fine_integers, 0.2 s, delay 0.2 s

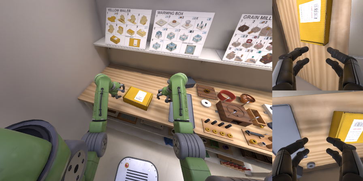R 578 -125 152, 26 9 -96, 18 97 14, 49, tips 19 -33 147, 18 32 147, -18 33 147, -18 -33 147. L 567 228 167, 48 -14 -87, -83 24 -50, 49, tips 18 33 147, 18 -33 147, -18 -32 146, -18 33 147. Base. Head 10 48. Camera 110 14 727, 66 12 -74, 18 -98 0
57786,-12454,15244,2922,28719,1720,4897,1856,-3291,14663,1842,3206,14704,-1842,3271,14675,-1842,-3303,14680,56736,22850,16651,-16659,22091,-5909,4943,1806,3277,14691,1842,-3267,14676,-1842,-3211,14638,-1842,3280,14651,0,0,0,1762,8386

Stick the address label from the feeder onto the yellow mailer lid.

57072,-20717,15944,3863,27717,-709,4929,1852,-3270,14659,1842,3214,14699,-1842,3307,14668,-1842,-3274,14675,56755,23289,16808,-16668,22087,-5893,4939,1805,3286,14689,1842,-3278,14669,-1842,-3222,14632,-1842,3292,14644,-11,11,1,1769,8385
